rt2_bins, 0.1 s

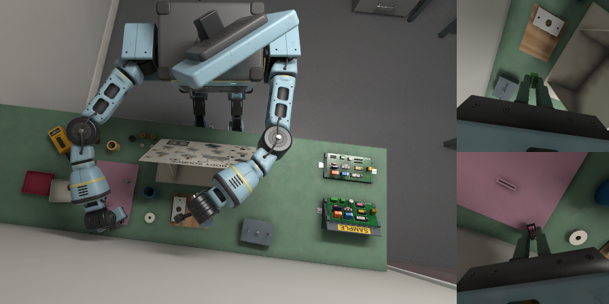R 614 -395 47, 0 0 -100, -53 85 0, 14. L 581 -14 235, 0 0 -100, -99 -12 0, 13. Base. Camera 611 62 1302, -23 0 -97, -1 100 0

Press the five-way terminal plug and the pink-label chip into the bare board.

0 128 129 140 128 128 128 255 128 128 128 128 128 128 255 128 128 128
